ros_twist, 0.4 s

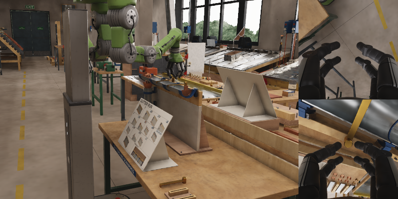R 506 53 385, 8 8 -99, -43 90 3, 25, tips 18 -21 146, 18 21 146, -18 20 146, -18 -20 146. L 32 591 352, 0 0 -100, -82 57 0, 33, tips 19 24 146, 18 -25 147, -18 -24 147, -18 24 147. Base. Camera -346 -1557 647, 38 90 -22, 92 -38 2

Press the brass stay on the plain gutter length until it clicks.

right_twist: {linear: {x: -0.003, y: 0.000, z: 0.039}, angular: {x: 0.00, y: 0.00, z: 0.00}}
right_gripper: {position: 0.025}
right_thumb: {thumb_x: 0.000, thumb_y: 0.000, thumb_z: 0.000}
right_index: {index_x: 0.000, index_y: 0.000, index_z: 0.000}
right_middle: {middle_x: 0.000, middle_y: 0.000, middle_z: 0.000}
right_ring: {ring_x: 0.000, ring_y: 0.000, ring_z: 0.000}
left_twist: {linear: {x: 0.000, y: 0.000, z: 0.000}, angular: {x: 0.00, y: 0.00, z: 0.00}}
left_gripper: {position: 0.033}
left_thumb: {thumb_x: 0.000, thumb_y: 0.000, thumb_z: 0.000}
left_index: {index_x: 0.000, index_y: 0.000, index_z: 0.000}
left_middle: {middle_x: 0.000, middle_y: 0.000, middle_z: 0.000}
left_ring: {ring_x: 0.000, ring_y: 0.000, ring_z: 0.000}
cmd_vel: {linear: {x: 0.000, y: 0.000}, angular: {z: 0.000}}
